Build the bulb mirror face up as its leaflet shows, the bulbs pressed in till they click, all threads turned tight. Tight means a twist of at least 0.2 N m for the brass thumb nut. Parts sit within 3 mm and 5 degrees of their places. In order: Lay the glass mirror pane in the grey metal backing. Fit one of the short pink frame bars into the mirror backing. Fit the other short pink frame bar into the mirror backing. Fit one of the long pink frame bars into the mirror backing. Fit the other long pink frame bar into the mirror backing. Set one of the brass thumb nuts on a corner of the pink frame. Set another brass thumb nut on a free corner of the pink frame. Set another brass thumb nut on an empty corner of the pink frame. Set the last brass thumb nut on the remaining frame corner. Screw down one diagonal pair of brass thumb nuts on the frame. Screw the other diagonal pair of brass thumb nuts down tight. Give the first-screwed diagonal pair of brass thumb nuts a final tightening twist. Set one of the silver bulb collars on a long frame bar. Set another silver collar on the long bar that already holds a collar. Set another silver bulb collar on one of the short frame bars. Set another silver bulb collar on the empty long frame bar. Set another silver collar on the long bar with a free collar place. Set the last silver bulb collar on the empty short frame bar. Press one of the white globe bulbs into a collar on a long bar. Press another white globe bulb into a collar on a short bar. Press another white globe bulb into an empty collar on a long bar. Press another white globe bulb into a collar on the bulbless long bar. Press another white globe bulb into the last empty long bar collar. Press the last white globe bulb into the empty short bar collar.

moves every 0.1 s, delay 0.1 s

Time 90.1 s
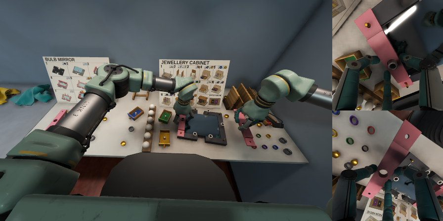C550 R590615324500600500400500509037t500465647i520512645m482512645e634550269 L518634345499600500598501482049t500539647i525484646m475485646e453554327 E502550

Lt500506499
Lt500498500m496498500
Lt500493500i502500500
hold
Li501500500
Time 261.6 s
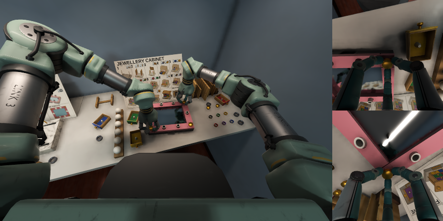C550 R528630378501600500447501585025t500479647i517510647m483511647e571565322 L476630329500600500419500441025t500520647i519490647m482490646e422527320 E500550

R500498498500436500500t500496500m495502500 L500499498500443500500t500505500i504497500m497498500
R500499498500429500500m497501499 L500499498500437500500i502498500
R500498498500427500500 L500499498500435500500m499500500
R500499499499426500500 L500499499500435500500
R500499499499426500500 L500499499500435500500
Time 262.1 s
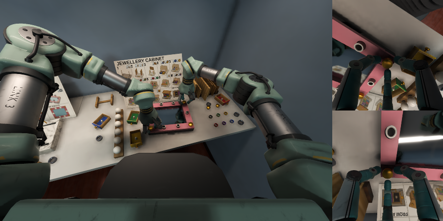C550 R528629378501600500403501524035t500474647i522512647m478513647e571561323 L476629329500600500475500403034t500525647i522487647m479488646e420529320 E500550

R500498499499425500500 L500499499500435500500
R500498498500426500500 L500499499500434500500e492510500
R500498498500425500500 L500499499500434500500
R500498498500426500500 L500499498500434500500
R500499499500426500500 L500498498500435500500
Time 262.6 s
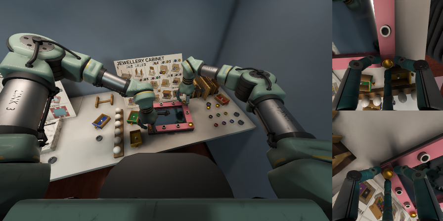C550 R528629378501600500437501423035t500474647i522512647m478513647e571556323 L476629329500600500568500427035t500525647i522487646m478488646e417534320 E500550

R500499499499426500500 L500498499500435500500
R500498499500426500500 L500499499500435500500
R500498498500425500500 L500499499500434500500
R500498498500425500500 L500499499500434500500
R500498498500425500500 L499499499500434500500
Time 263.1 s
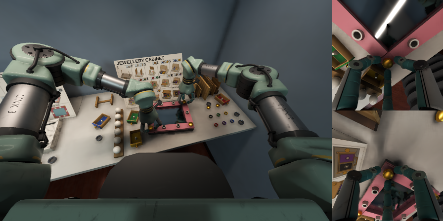C550 R528629378501600500534500406035t500474647i522512647m478513647e570553323 L477629329500600500600500508035t500525647i522487646m478488646e413540320 E500550

R500499499499426500500 L500499499500435500500
R500499498499426500500 L500499499500435500500
R500499499500426500500 L500499499500434500500
R500498498500426500500 L500499499500434500500
R500498499500426500500 L500499498500434500500
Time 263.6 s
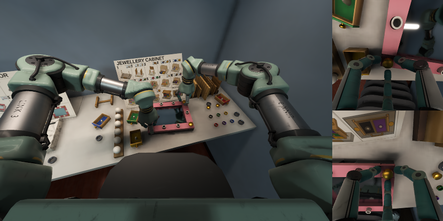C550 R528629378501600500595499470035t500474647i522512647m478513647e569551324 L476629329500600500562500578035t500525647i522487646m478488646e411545320 E500550

R500498498500426500500 L500499498500435500500
R501499499500425500500 L500499498500435500500e498517499
R501499498500425500500 L500499499500435500500
R501499499499425500500 L500499499500434500500
R500498498499426500500 L500499499500434500500
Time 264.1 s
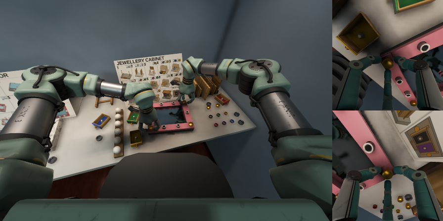C550 R528629378500600500575499566035t500474647i522512647m478513647e569549324 L476629329501600500477500597035t500525647i522487646m478488646e409552319 E500550

R500498499500430500500t500505500i495498500m503498500 L500499499500437500500t500496500i497502500m503501500
R500499499500448500500t500506500i495497500m504497500 L500500499500454500500t500495500i496502500m504502500
R500500498500469500500t500506500i495497500m504497500 L500500499500473500500t500495500i496502500
R500501498500486500500t500506500i495497500m504497500 L500500499500488500500t500495500i496503500m504502500
R500500498500494500500t500501500i495497500m504497500 L500500499500495500500t500495500i496503500m504502500
